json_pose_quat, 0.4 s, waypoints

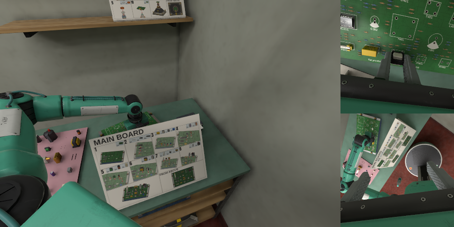R 459 76 1499, 8 18 -98, -4 -98 -19, 110. L 523 427 840, 0 1 -100, 89 -45 0, 23. Base. Camera 130 41 1442, 68 35 -65, 45 -89 0
{"right": {"position": [0.459, 0.076, 1.499], "rotation": [0.093, -0.995, 0.022, -0.038], "gripper": 0.110}, "left": {"position": [0.523, 0.427, 0.840], "rotation": [0.002, -0.851, -0.525, -0.001], "gripper": 0.023}, "base": [0.000, 0.000, 0.000]}

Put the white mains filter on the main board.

{"left": {"position": [0.523, 0.426, 0.830], "gripper": 0.013}}
